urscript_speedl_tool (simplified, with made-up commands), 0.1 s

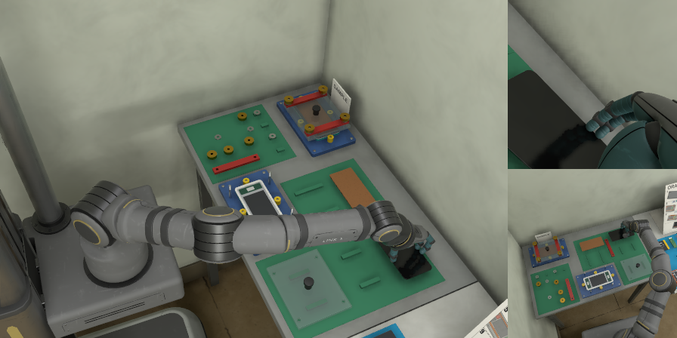R 332 1087 721, 0 100 0, 92 0 40, 55, tips 12 6 104, 18 73 106, 4 75 105. Base. Camera 1923, 0 75 66, 100 0 0

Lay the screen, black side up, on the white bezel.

speedl(in_tool([0.119, -0.117, -0.098, 0.00, 0.00, 0.00]), a=5)
rq_move(126)
set_thumb([0.000, 0.000, 0.000])
set_index([0.000, 0.000, 0.000])
set_middle([0.000, 0.000, 0.000])
set_base([0.000, 0.000, 0.00])
